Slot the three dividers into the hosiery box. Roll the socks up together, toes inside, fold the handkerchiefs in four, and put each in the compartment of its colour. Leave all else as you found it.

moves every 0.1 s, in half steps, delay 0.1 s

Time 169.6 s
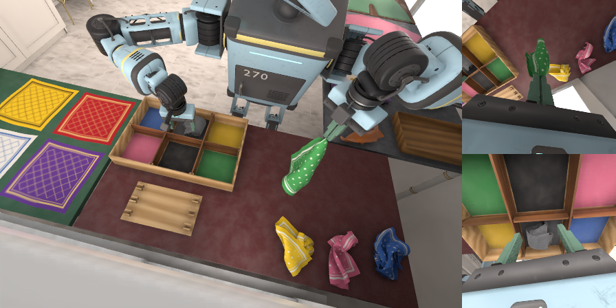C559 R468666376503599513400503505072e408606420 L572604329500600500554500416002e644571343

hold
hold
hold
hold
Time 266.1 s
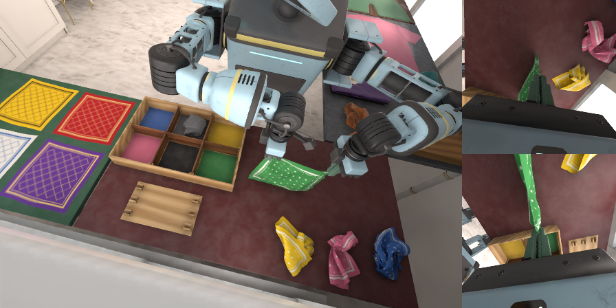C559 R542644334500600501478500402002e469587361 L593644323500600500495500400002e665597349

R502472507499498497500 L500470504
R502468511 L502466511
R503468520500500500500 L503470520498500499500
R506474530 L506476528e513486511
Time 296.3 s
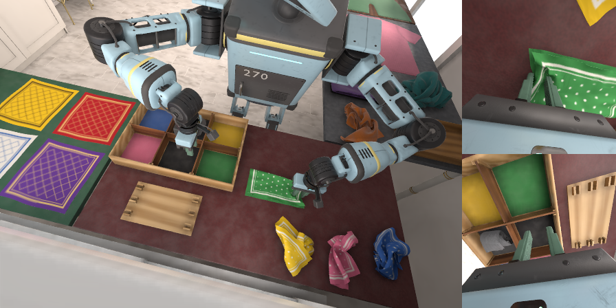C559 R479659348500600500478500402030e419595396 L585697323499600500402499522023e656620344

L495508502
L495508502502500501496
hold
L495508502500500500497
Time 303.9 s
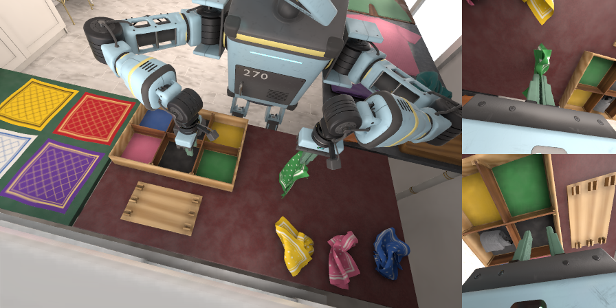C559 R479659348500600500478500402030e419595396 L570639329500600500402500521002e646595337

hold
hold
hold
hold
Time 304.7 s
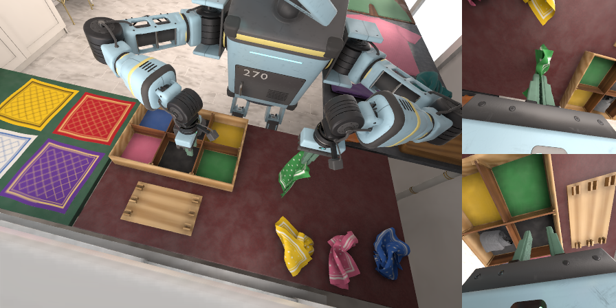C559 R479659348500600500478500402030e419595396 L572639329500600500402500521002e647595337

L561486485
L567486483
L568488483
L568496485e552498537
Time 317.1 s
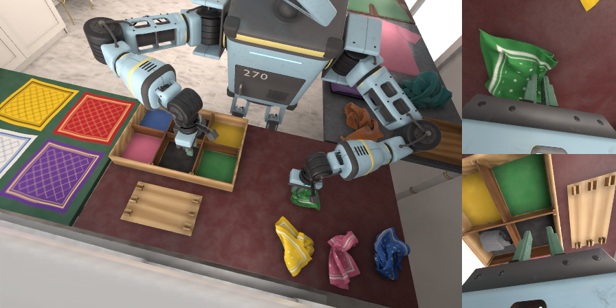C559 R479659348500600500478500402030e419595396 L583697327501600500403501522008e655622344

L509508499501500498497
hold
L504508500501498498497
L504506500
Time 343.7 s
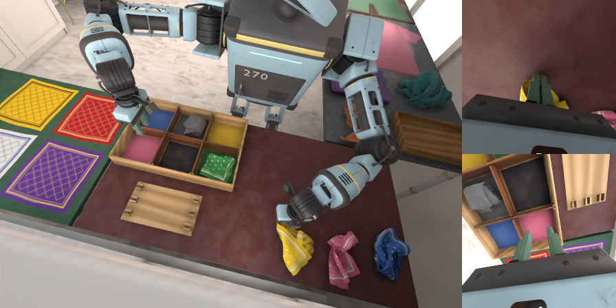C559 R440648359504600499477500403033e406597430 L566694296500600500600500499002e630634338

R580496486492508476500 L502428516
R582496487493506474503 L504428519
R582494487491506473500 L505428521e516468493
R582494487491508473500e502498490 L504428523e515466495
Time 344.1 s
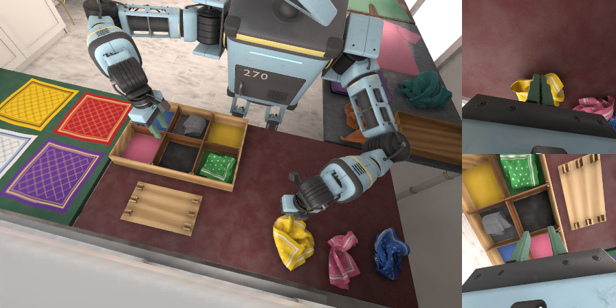C559 R457647356522597492472499404036e406597427 L567678299500600500600500499002e634628337

R582492487490508475500e502496488 L504428523e512470496
R580492486490508475503e503500486 L504430523e510472495
R580496486491506473500 L505430526e511466494
R580494486491506473500 L505428526e513450494
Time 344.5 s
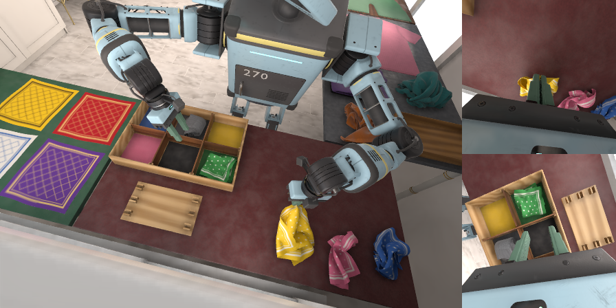C559 R475646353539591484465499406039e407597424 L568663304500600500600500499002e637621336

R579496483490506475500 L504428523502500501500e512444496
R578498481490506477500 L504428523e512436496
R577502478492504477500 L506432524e513432499
R578504474492504477500 L505428526e512436502
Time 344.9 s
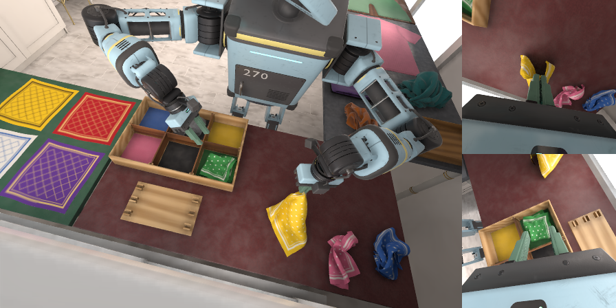C559 R492645350554580476461499408039e408598419 L569647310500600500600500498002e640609335

R575504471489504479500 L504426527e509438504
R575506473489504479500 L504432527e509440505
R575506473489504479500 L504432527e507436509
R574504470488504480500 L504426529e508438512
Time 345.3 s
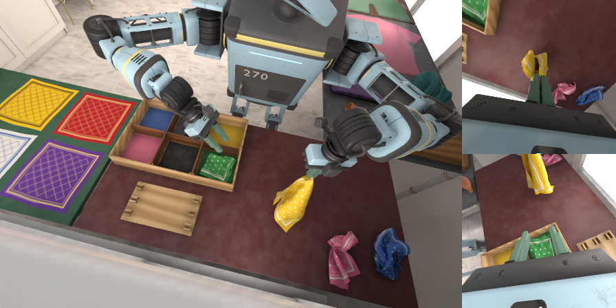C559 R509646344566569470458500409039e412601408 L570632316500600501600500498002e642596335

R573508472490504481500 L506430530e509442514
R573508472491504479500 L506432530e507444516
R573502472489504479500 L506430530e505448515
R571506476491504479500 L506434530e504448519
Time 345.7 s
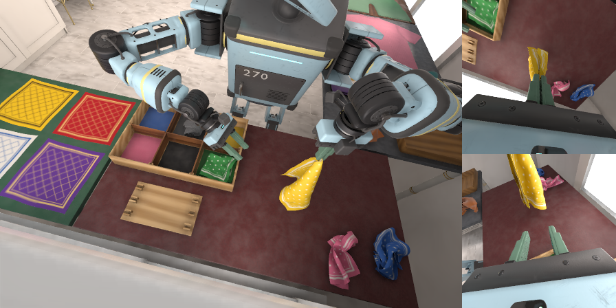C559 R525647338575555463456499410039e418606397 L571616323500600500600500499002e644582339

R557504479491504484500 L503446525e504452519
R540502485494504489500 L502462518e502462516
R519500490 L501480509
R503502497499500497500
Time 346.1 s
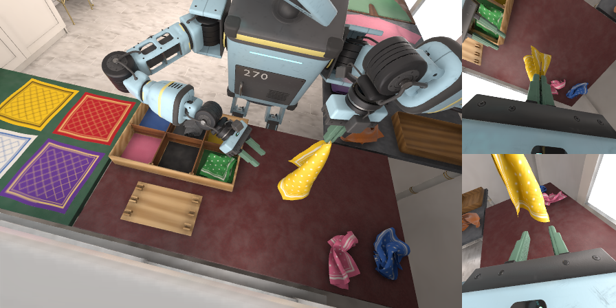C559 R538647334580543458454500411039e424617390 L572604328500600501600500499002e644572342

L501500498
hold
hold
hold
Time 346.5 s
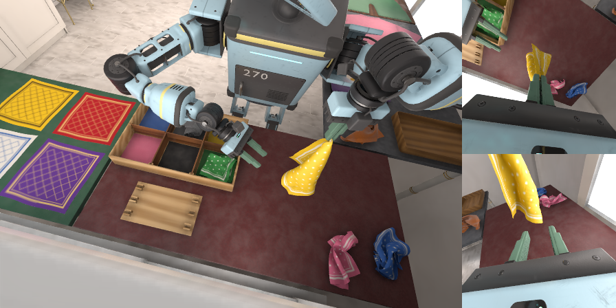C559 R539647334580542458454500411039e425618390 L573604328500600501600500498002e645571343

hold
hold
hold
hold
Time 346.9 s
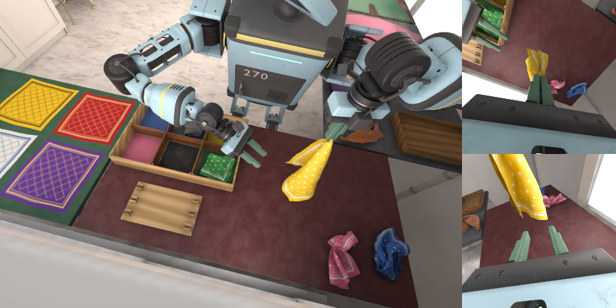C559 R539647334580542458454500411039e425618390 L573604328500600501600500498002e645571343

hold
hold
hold
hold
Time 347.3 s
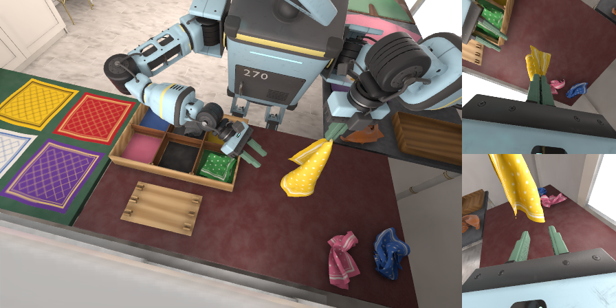C559 R539647334580542458454500411039e425618390 L573604328500600501600500498002e645571343

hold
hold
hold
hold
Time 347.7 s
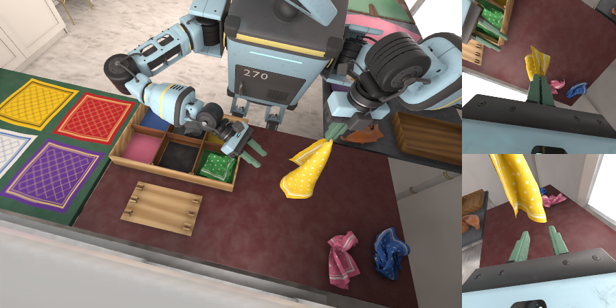C559 R539647334580542458454500411039e425618390 L573604328500600501600500498002e645571343

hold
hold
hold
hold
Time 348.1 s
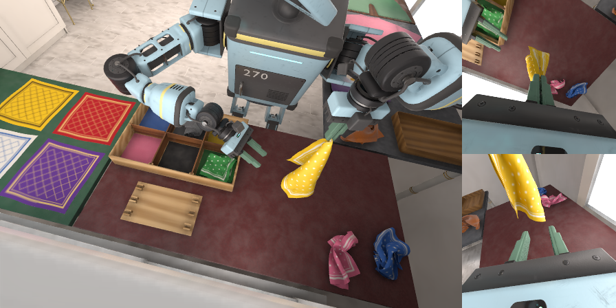C559 R539647334580542458454500411039e425618390 L573604328500600501600500498002e645571343

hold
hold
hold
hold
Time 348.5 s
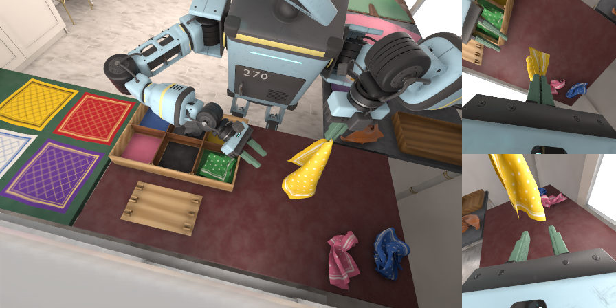C559 R539647334580542458454500411039e425618390 L573604328500600501600500498002e645571343

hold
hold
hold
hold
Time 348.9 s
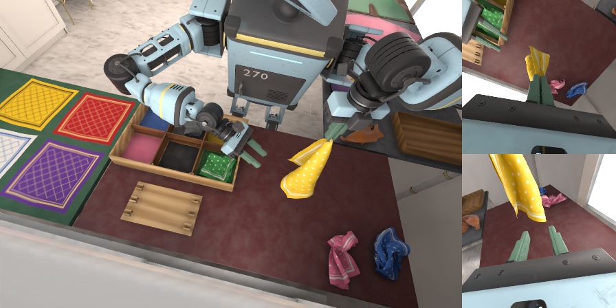C559 R539647334580542458454500411039e425618390 L573604328500600501600500498002e645571343

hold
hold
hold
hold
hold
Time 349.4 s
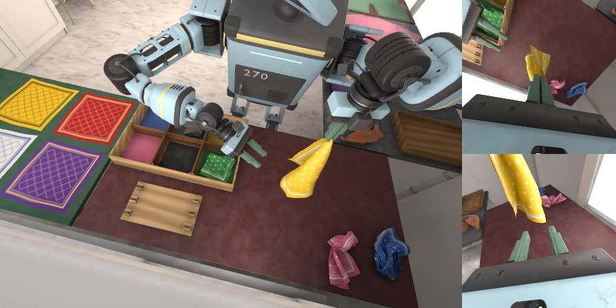C559 R539647334580542458454500411039e425618390 L573604328500600501600500498002e645571343

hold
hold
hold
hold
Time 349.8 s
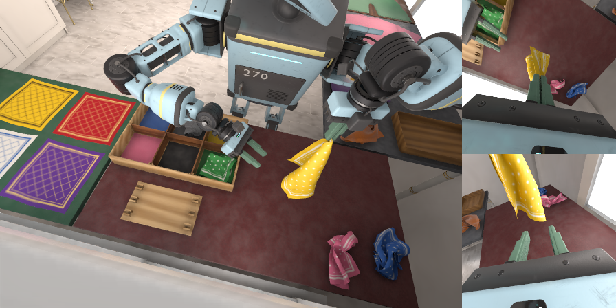C559 R539647334580542458454500411039e425618390 L573604328500600501600500498002e645571343

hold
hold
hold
R510502502
R522504504500498500500
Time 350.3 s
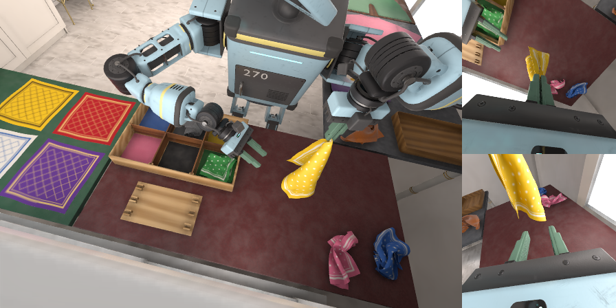C559 R539647334580542458454500411039e425618390 L573604328500600501600500498002e645571343

R533506508500494500500
R539508509500492500500 L500500500
R543510510500492500500
R545510511500492500500
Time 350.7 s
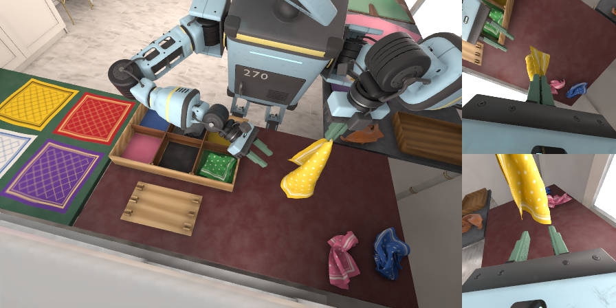C559 R545649335582542461457500410039e429621386 L573604328500600501600500498002e645571343

R545508511502492501500
R543508510500492500500
R536506507500494500500
R524504505500496500500
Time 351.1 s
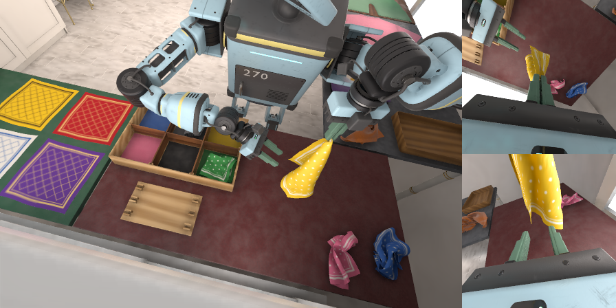C559 R555651338584542466463500407039e435624380 L573604328500600501600500498002e644571343

R511502504
hold
hold
hold
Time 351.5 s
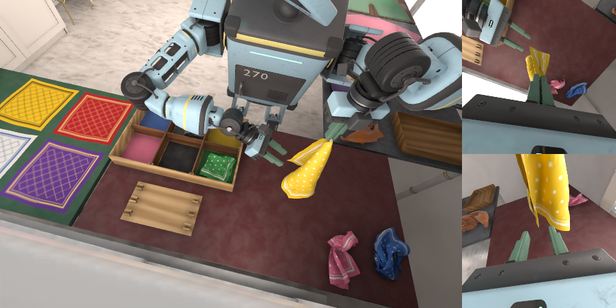C559 R558651338585542468464500407039e438625379 L572604328500600501600500498002e644571343

R505500498
R513498494
R520498493
R523498492
R525500490
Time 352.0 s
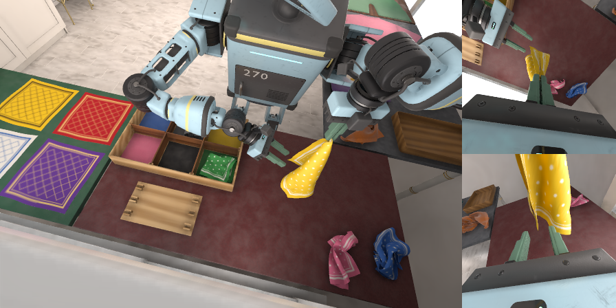C559 R561651338585542468465500407039e440626377 L573604328500600501600500498002e645571343

R525498490
R521498491
R514498492
hold
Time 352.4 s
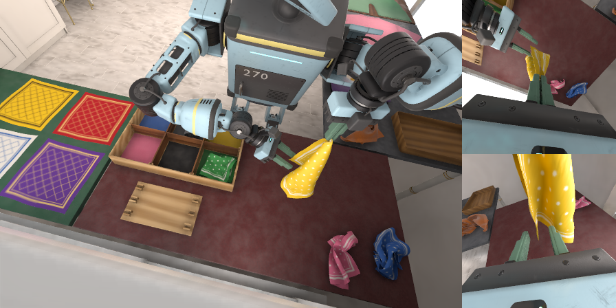C559 R566651336585542468464500407039e445627374 L573604328500600501600500498002e644571343

hold
hold
hold
R500500500500500500461
hold
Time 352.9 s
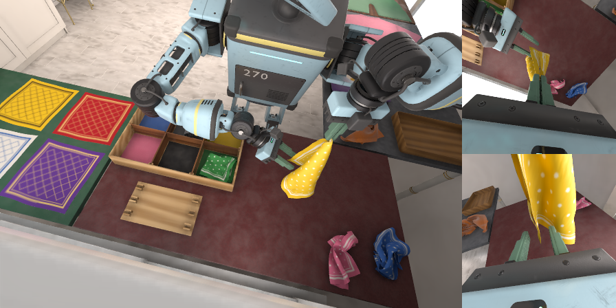C559 R567651335585542468464500407039e445627374 L572604328500600501600500498002e644571343

hold
hold
hold
hold
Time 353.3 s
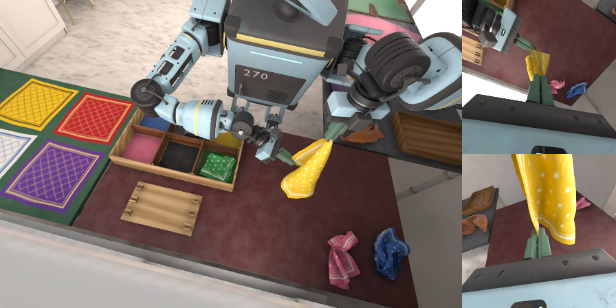C559 R567651335585542468464500407002e445627374 L573604328500600501600500498002e645571343

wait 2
R496498500502500505500 L504502500499506502500
R491496501505498510500 L507506498499516502500
R487492501505496515500 L514510497500526500500
R482490502506496517500 L517512496500532500500
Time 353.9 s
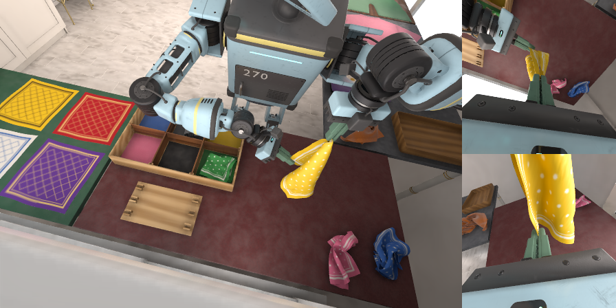C559 R565650335583547469465500406002e445620372 L574605328500600500600501490002e646573343

R480488501507496520500 L516512498500534500500
R480488501508496523500 L518512498498534499500
R480488503508496523500 L519512496498534499500
R480488503507496520500e505444493 L519512496500536500500
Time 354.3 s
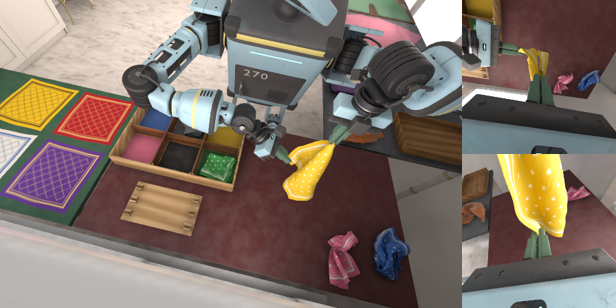C559 R561648335576559474467500405002e445610370 L577607327500600500595500468002e649576343

R480488503507496520500 L517512496500536500500
R480488501508498523500 L517512496500534500500
R482486502508498523500 L516514498498534499500
R482484502507496520500 L516516498498536499500e518512505
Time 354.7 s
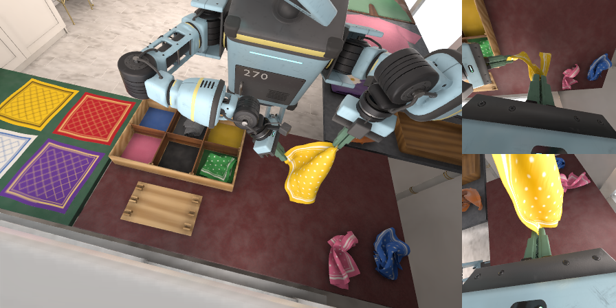C559 R557646336566572479469500405002e446600369 L581610326500600500583500445002e652580343

R482484502507496520500 L514516497500534500500e518508505
R480484501507496522500 L514518497500534500500
R483486500508496524500 L516522498500534500500
R485482501507496526500 L516522498500536500500
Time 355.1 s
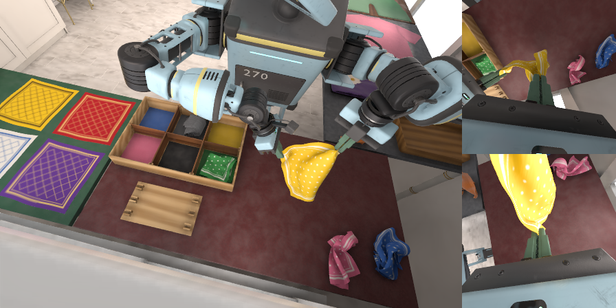C559 R552642336554583484472500404002e449592368 L584613326500600500566500425002e655582344

R485482501507496526500 L516524498500536500500
R485482501507496526500 L514526497500534500500
R487480501507496526500 L512526496498534499500
R487478499507498526500 L512528496498536499500
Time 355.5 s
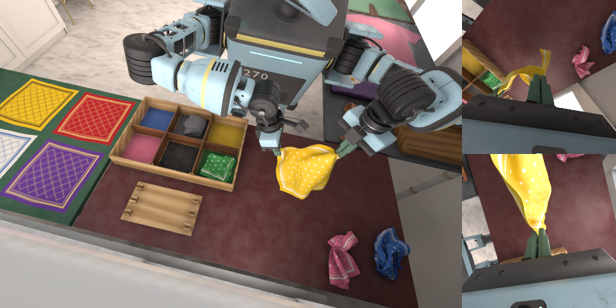C559 R549638336536593490474500403002e455585366 L587619325500600500543500410002e658587345

R485480499507498526500e540460496 L513526499500534500500
R485480501507496526500 L513526499500534500500
R487478501507496526500 L512526496500536500500
R487480501507496526500 L511526498500534500500
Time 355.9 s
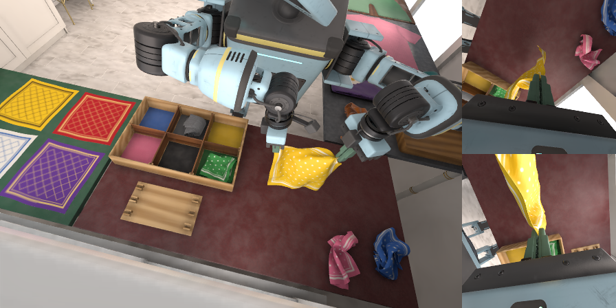C559 R545634335517598496476500403002e463577365 L590624325500600500518500402002e661591347

R487482499507498522500 L510522497500528500500
R492488499505498515500 L507516498500520500500
R496494499502498507500 L503508499e507498505
hold
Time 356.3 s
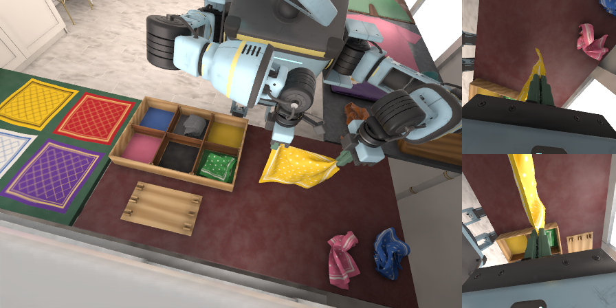C559 R543630335501600500478501402002e471573365 L592629324499600500497500400002e663594348

hold
hold
hold
L500500500500502500500
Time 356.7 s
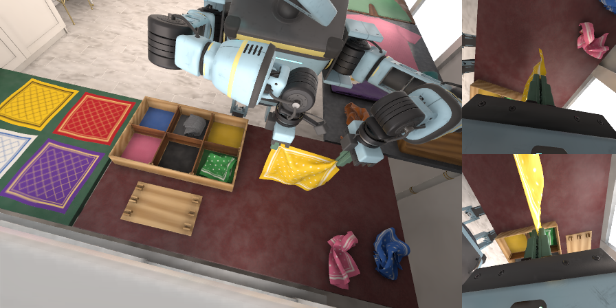C559 R543630335500600500478500402002e471572365 L592630324499600500496500400002e663593348

hold
hold
hold
hold
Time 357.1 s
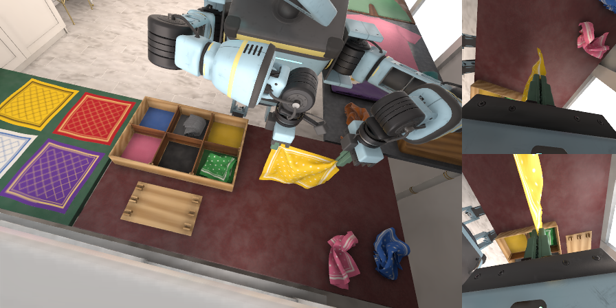C559 R543630335500600500478500402002e471572365 L592630324499600500496500400002e663593348

hold
hold
hold
hold
hold
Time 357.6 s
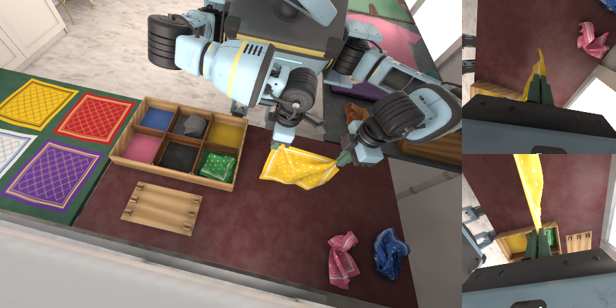C559 R543630335500600500478500402002e471572365 L592630324499600500496500400002e663593348

hold
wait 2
R503506514 L504504512
R506512528 L507510526
R509518542 L509518542
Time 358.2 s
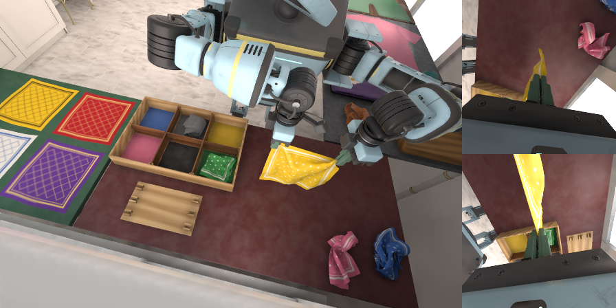C559 R543631338500600500478500402002e470573365 L593631327499600500495500400002e665594349

R512522552e499496502 L512522554
R514528553499500502500e504494501 L512528554
R511532543e505502498 L511534545501502498500
R502542511e503516493 L504542512
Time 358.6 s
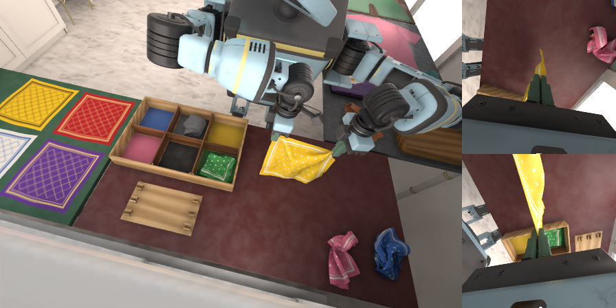C559 R546636348500600499478499402002e471572365 L595636337500600500495500400002e669596352

R495550479e500526489 L495550479500500500500
R492552460 L492552460
R491550458 L491550458
R489546457 L491546458498500499500e485512488
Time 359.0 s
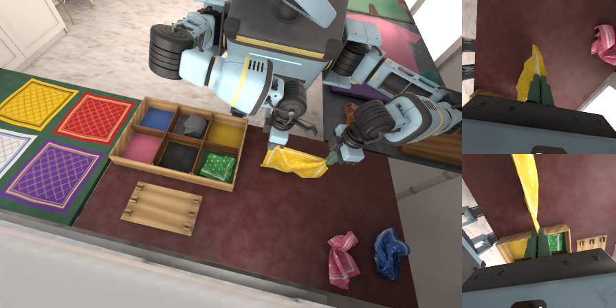C559 R545646343500600500478500402002e471577363 L594646332500600500495500400002e668600352

R489548457 L491548458e483512487
R489546455 L491546456
R489548455 L491548456
R489546455 L491546456
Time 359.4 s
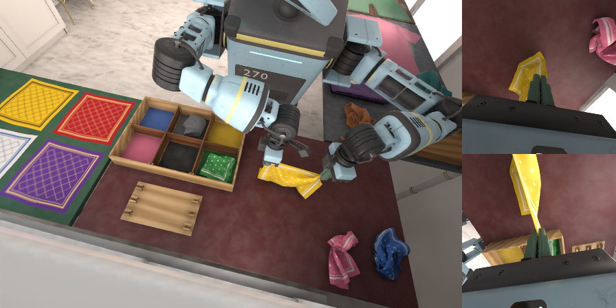C559 R542658332500600500479500402002e472586360 L591658322500600500495500400002e664605348

R491546458 L491546456
R489546455 L489546455
R487546454 L491546456
R489544455 L491544456
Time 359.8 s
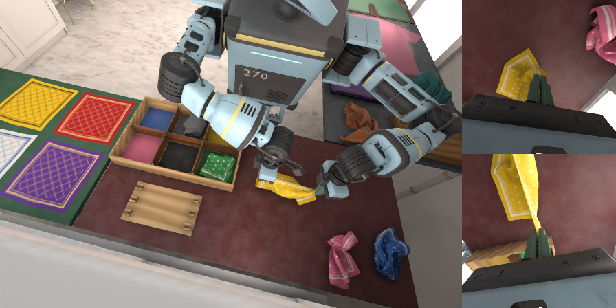C559 R540667324500600500479500402002e474592359 L589667313500600500495500400002e660608345

R489544457e517528494 L491544456
R489546457500502500500e521528495 L491544456e472512485
R489544457 L491544458
R490534464 L493534463498502499500
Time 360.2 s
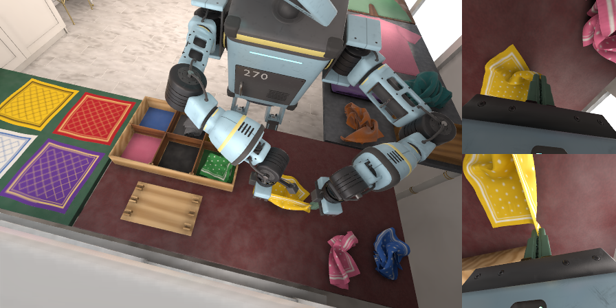C559 R538676314500600500478500402002e478599358 L587676303500600500496500400002e654612342

R492528476 L497526475
R497512486 L499512487
hold
hold
